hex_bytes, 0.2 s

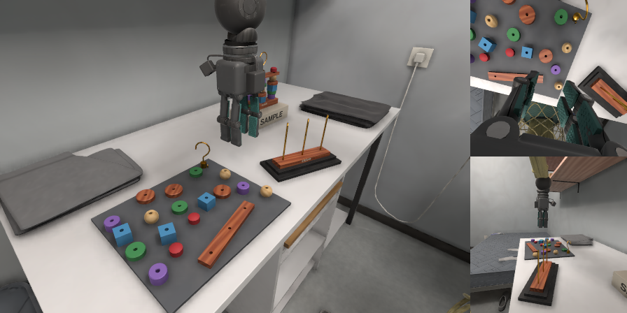R 14 234 493, 2 100 -1, 67 -1 74, 44. Camera 1204, 1 52 86, 100 -1 0

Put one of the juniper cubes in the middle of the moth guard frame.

8C65D086E80F8058C09AF
